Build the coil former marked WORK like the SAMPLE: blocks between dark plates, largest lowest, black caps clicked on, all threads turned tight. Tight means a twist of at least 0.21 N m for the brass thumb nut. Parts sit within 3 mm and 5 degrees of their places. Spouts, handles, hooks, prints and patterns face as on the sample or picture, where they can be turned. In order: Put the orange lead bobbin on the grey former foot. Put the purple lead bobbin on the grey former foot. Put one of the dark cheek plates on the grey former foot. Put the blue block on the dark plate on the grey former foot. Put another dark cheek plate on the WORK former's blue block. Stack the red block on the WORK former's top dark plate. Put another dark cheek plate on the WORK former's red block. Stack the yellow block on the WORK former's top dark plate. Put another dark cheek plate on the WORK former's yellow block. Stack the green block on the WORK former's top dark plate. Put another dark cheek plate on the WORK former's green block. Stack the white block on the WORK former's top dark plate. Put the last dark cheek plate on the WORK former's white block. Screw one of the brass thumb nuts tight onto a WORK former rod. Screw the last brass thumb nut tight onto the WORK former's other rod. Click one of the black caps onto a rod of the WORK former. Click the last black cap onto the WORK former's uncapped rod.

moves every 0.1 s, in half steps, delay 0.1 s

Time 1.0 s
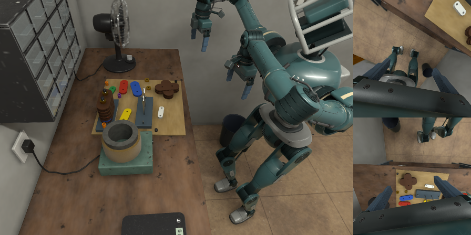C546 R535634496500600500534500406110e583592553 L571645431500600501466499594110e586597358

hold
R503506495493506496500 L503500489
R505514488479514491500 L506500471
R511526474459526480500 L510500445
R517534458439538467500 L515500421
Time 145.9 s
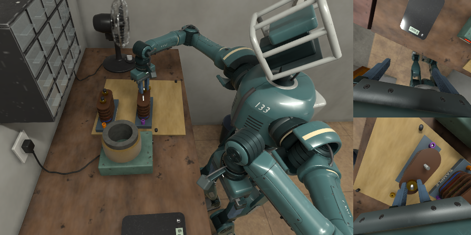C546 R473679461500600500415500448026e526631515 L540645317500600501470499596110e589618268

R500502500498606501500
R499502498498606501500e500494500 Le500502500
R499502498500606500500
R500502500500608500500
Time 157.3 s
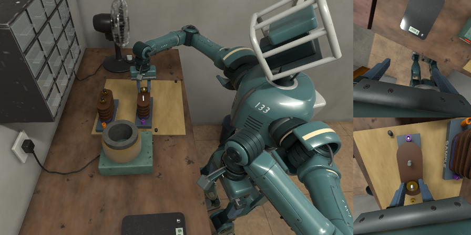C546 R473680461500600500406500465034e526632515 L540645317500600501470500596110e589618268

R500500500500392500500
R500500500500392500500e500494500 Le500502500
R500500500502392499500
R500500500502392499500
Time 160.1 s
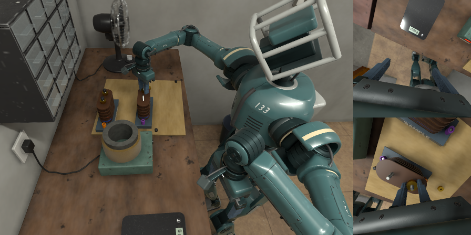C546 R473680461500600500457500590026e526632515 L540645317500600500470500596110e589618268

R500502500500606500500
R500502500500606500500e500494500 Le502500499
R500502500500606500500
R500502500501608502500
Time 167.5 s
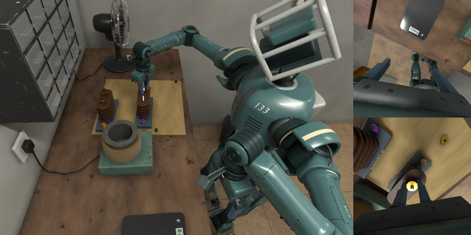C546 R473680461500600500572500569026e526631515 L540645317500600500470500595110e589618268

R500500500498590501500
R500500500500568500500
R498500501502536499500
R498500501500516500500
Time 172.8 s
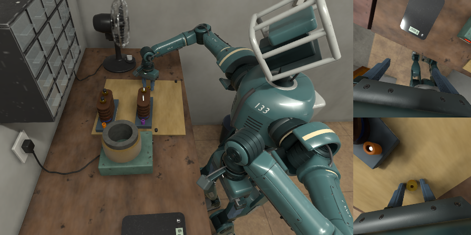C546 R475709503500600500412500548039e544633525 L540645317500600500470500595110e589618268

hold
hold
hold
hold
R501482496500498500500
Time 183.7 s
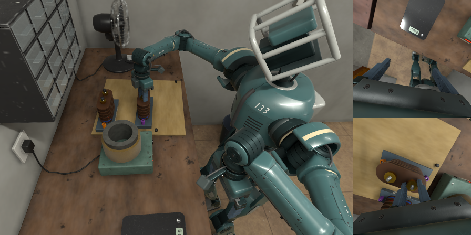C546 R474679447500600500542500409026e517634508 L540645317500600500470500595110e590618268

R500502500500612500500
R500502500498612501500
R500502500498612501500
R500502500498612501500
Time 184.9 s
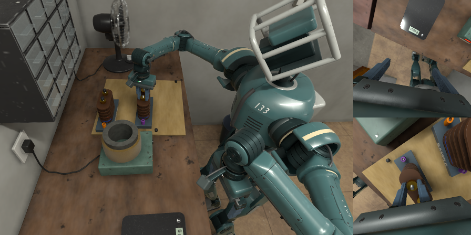C546 R474679447500600500411500546026e517635507 L540645317500600500470500595110e590618268

R500502500501612502500
R500502500498612501500e500494500
R500502500498612501500
R500502500500612500500
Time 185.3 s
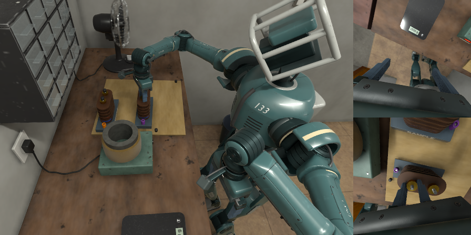C546 R474679447500600500474500597026e517634508 L540645317500600501470499595110e590618268

R500502500500612500500
R500502500500614500500
R500500500498614501500
R500500500498612501500
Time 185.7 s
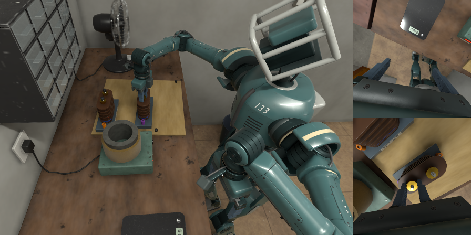C546 R474679447500600500554500584026e517635507 L540645317500600501470499595110e590618268

R500500500498612501500
R500500500501612502500e501492502
R500500500501606502500
R500500500499578503500
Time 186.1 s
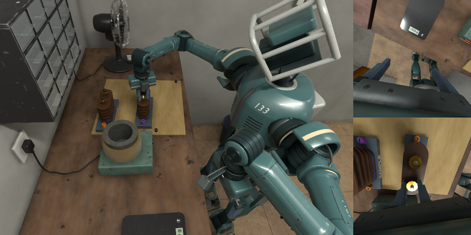C546 R474679447500600501599500511026e517634507 L540645317500600500470500595110e590618268

R500500500498546501510
R500500500498520501508
hold
hold
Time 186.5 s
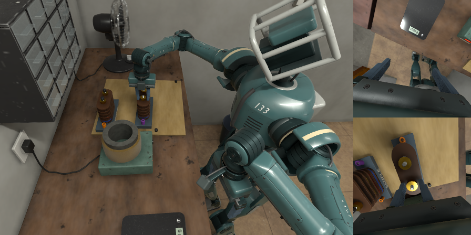C546 R474679447500600500600500497034e517635508 L540645317500600500470500595110e590618268

hold
hold
R500500500502454499500
R500500500502410499500
R500500500500392500500
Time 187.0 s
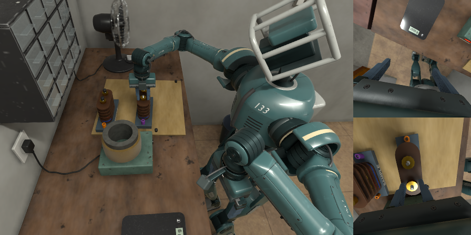C546 R474679447500600500596500529034e517635507 L540645317500600500470500595110e590618268

R500500500500392500500
R500500500500392500500
R500500500500392500500
R500500500500392500500
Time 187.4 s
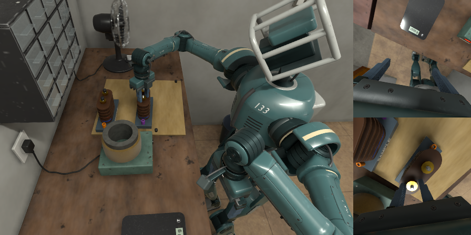C546 R474679447500600500546500589034e517635508 L540645317500600500470500595110e590618268

R500500500502390499500e501494502
R500500500502390499500
R500500500500392500500
R500500500500392500500
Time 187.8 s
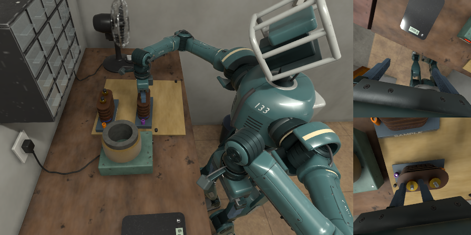C546 R474679447500600500467500594034e517635508 L540645317500600500470499595110e590617268

R500500500500392500500
R500500500500390500500
R500500500500392500500
R500500500502392499500e501494502
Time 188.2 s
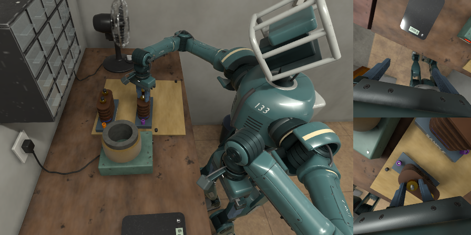C546 R474679447500600500409500542034e517635508 L540645317500600500470500595110e590617268

R500500500502392499500
R500500500500390500500
R500500500500390500500
R500500500502392499500
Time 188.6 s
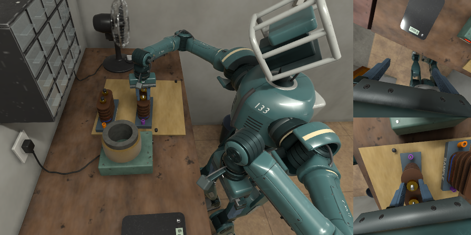C546 R474679447500600500407500463034e518635508 L540645317500600500470500595110e590617268

R500500500502392499500
R500500500500390500500
R500500500500390500500
R500500500502392499500e497494497
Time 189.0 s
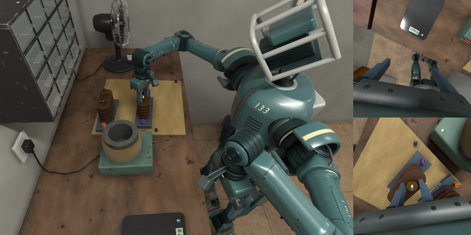C546 R474679447500600500472500404034e518635508 L540645317500600500470500595110e590617268

R500500500502392499500
R500500500502392499500
R500500500502398499500
R500500500500436500500
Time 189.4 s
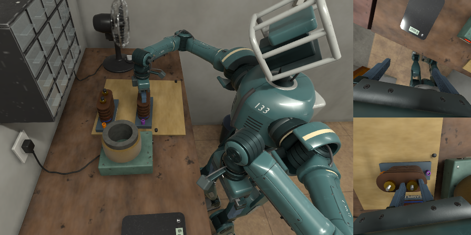C546 R474679447500600500544500410034e517635508 L540645317500600500470500595110e590617268

R500500500499476498500
hold
R500500500500500500466
hold
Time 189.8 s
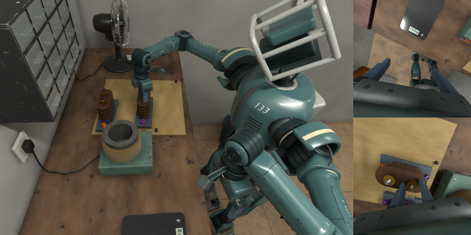C546 R474679447500600500548500413029e517635508 L540645317500600500470500595110e590617268

hold
hold
R500500500500508500500
R500500500500546500500
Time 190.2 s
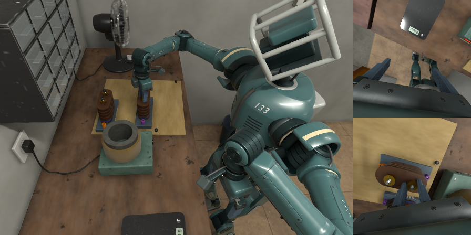C546 R474679447500600500543500410026e517635508 L540645317500600500470500595110e590617268

R500500500500588500500
R500500500500608500500
R500500500498612501500e500496500
R500500500498612501500
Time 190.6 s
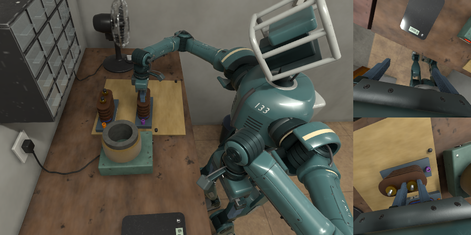C546 R474679447500600500476500403026e517635508 L540645317500600500470500595110e590617268

R500500500499612503500
R500500500499612503500
R500500500498612501500
R500500500498612501500
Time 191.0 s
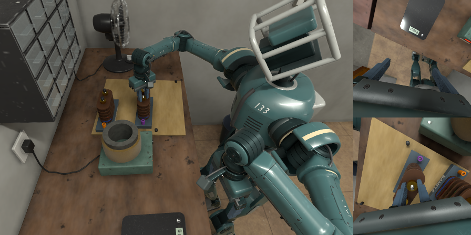C546 R474679447500600500412500452026e517635507 L540645317500600501470499595110e590617268

R500500500499614503500e500494500
R500500500499612503500
R500500500499612503500
R500500500501612502500
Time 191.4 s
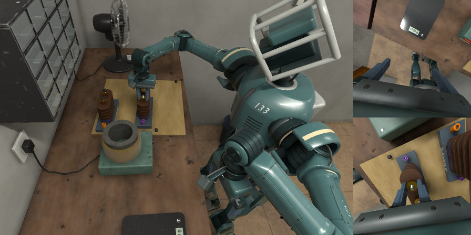C546 R474679447500600500409500542026e517635508 L540645317500600500470500595110e590617268

R500500500500612500500
R500500500501612502500
R500500500501612502500
R502500499500612500500e501492502
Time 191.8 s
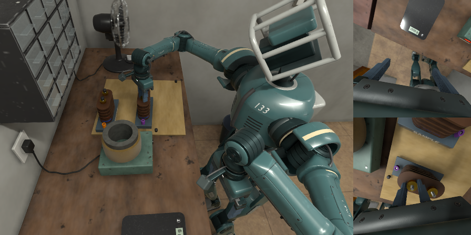C546 R474680447500600500460500592026e517636507 L540645317500600500470500595110e590617268

R502500499500612500500
R502500499498612501500
R502500499498612501500
R502500499498612501500
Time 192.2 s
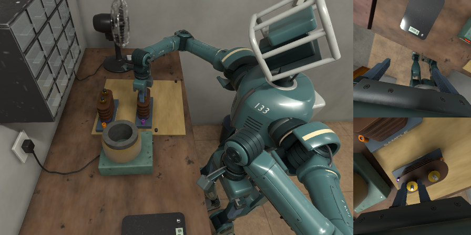C546 R474680447500600500541500591026e517635508 L540645317500600500470500595110e590618268

R502500499500612500500
R502500499500612500500
R502502499498612501500
R500502500498612501500
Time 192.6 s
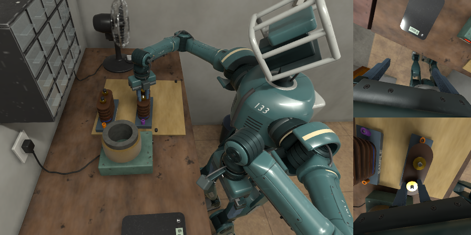C546 R474680447500600500595500532026e517635508 L540645317500600500470500595110e590617268

R500500500498606501500
R500500500501578502500e501492502
R500500500501546502510
R500500500500520500508
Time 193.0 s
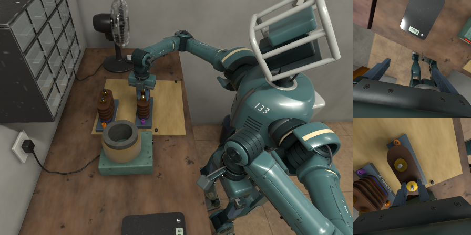C546 R474680447500600500597500474031e517635508 L540645317500600500470500595110e590618268

hold
hold
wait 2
R500500500500454500500
R500500500500408500500
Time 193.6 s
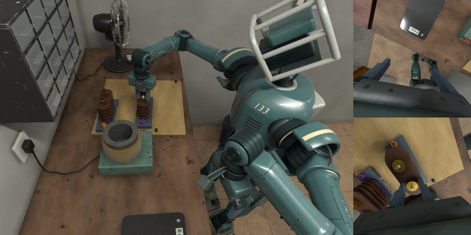C546 R474680447500600500597500476034e517635508 L540645317500600500470499595110e590618268

R500500500500392500500
R500500500500390500500
R500500500500388500500
R500500500502388499500
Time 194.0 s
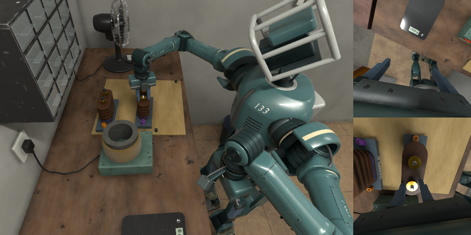C546 R474680447500600500579500561034e517635508 L540645317500600500470500595110e590618268

R500500500503390501500
R499500498500390500500e500496500
R500500500500388500500
R500500500500388500500
